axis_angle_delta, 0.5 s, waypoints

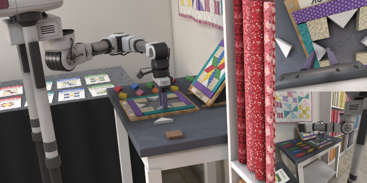R 593 -186 32, 0 0 -100, 17 98 0, 37. Base. Camera -121 -1822 619, 33 90 -28, 92 -37 -9

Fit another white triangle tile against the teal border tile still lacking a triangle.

position: -0.1 -0.1 0.0; gripper: 5.2
